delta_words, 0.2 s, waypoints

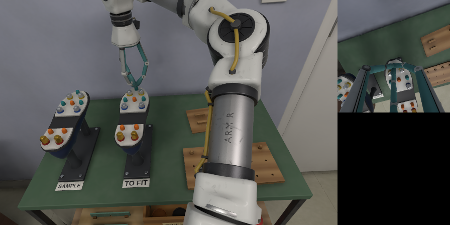R -142 400 600, 0 100 0, 68 0 -73, 0, tips 0 -6 199, 5 2 200, -5 3 200. Base. Camera 590, -4 67 74, 100 6 0

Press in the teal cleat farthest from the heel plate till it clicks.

R right 1 away 1 tipaway 0t500504499i493497497m506497498 B500500500
